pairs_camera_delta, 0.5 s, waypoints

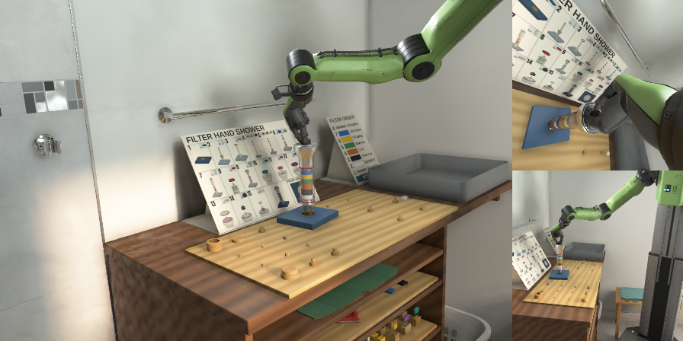R 128 -88 1249, 35 89 29, -33 -18 93, 8, tips 19 30 123, 17 62 125, 7 45 62, -10 43 56. Base. Camera 427, -6 -98 -21

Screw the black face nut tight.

position x=+6 y=+1 z=+1 rotation rx=+0.0 ry=+0.5 rz=-0.4 grip=+16 thumb thumb_x=-5 thumb_y=-12 thumb_z=+1 index index_x=-2 index_y=+12 index_z=+0 middle middle_x=+0 middle_y=-2 middle_z=+8 ring ring_x=+0 ring_y=-3 ring_z=+7 | base forward=+0 left=+0 turn_left=+0.0
